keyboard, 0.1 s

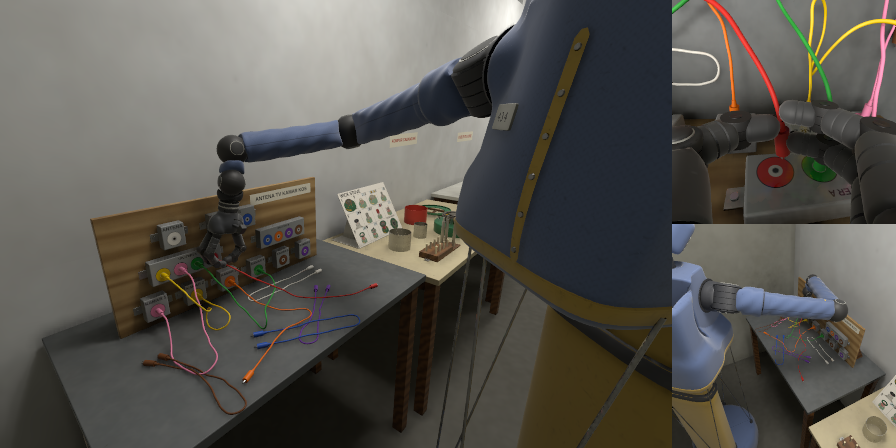R -361 446 947, -20 98 -8, -63 -19 -75, 2, tips 0 -15 159, 15 5 160, -15 13 160. Base. Camera 610, 0 31 95, 100 0 0

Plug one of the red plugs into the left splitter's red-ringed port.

> a1 w1 x2
